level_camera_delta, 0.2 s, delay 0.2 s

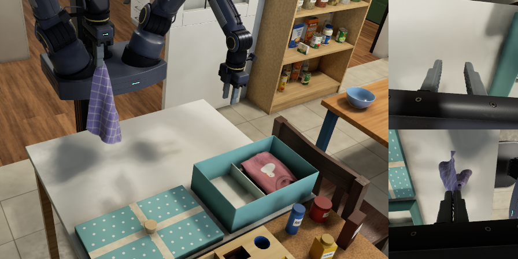R -223 548 1058, 0 100 0, -55 0 83, 2. L 204 751 1255, 0 100 0, 56 0 -83, 35. Base. Camera 945, 6 58 81, 99 -10 0

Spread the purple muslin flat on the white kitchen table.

R501498501500503500501 L500500500500500500500
